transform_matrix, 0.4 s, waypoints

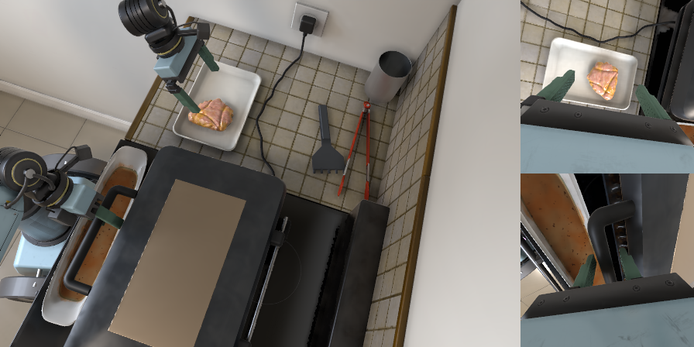R 394 -164 71, 51 -14 -85, 82 -23 53, 42. L 558 147 118, 51 -14 -85, -27 -96 0, 110. Camera 646 -389 883, 6 40 -92, 100 4 8
right matrix: 0.265 0.815 0.515 0.394 0.964 -0.228 -0.136 -0.164 0.006 0.532 -0.846 0.071; gripper: 0.042
left matrix: 0.820 -0.267 0.506 0.558 -0.225 -0.964 -0.143 0.147 0.526 0.003 -0.851 0.118; gripper: 0.110

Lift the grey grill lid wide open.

right matrix: 0.265 0.815 0.515 0.394 0.964 -0.228 -0.136 -0.164 0.007 0.533 -0.846 0.072; gripper: 0.002
left matrix: 0.820 -0.266 0.506 0.558 -0.225 -0.964 -0.143 0.147 0.526 0.003 -0.851 0.118
